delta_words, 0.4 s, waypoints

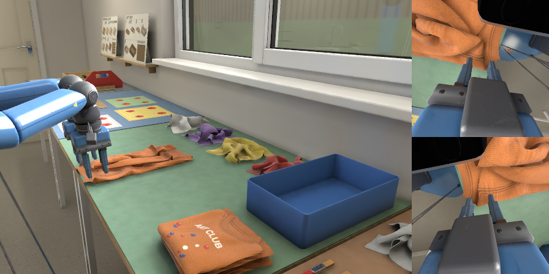R -314 391 865, 4 100 7, 84 -7 54, 36. L -380 391 970, 8 100 1, -84 7 -54, 37. Base. Camera 1209, 0 32 95, 100 0 0

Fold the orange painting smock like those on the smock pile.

R right 4 down 17 away 3 tipnear 1 L right 4 down 17 away 1 tipleft 1 B500500500
